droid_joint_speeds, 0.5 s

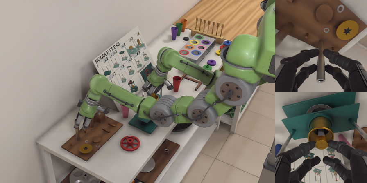R joints -22 -13 54 74 29 -119 -19, 536 -70 156, 36 -7 -93, 20 98 0, 22, tips 18 -18 147, 18 20 147, -18 11 145, -18 -9 145. L joints 0 30 19 48 141 92 93, 711 251 102, 34 19 -92, -50 87 0, 6, tips 18 10 146, 18 -11 146, -18 -15 147, -18 15 147. Torso joints 774. Base. Camera -119 1117 1216, 41 -67 -62, -85 -53 1

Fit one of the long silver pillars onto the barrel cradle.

[0.00, 0.00, 0.00, 0.00, 0.00, 0.00, 0.00, 0.79, 0.000, -0.013, 0.003, 0.000, 0.019, 0.004, 0.000, 0.005, 0.000, 0.000, -0.006, 0.000, 0.00, 0.00, 0.00, 0.00, 0.00, 0.00, 0.00, 1.00, 0.000, -0.005, -0.004, 0.000, 0.009, -0.002, 0.000, 0.010, -0.004, 0.000, -0.010, -0.004, 0.000, 0.000, 0.000, 0.000]
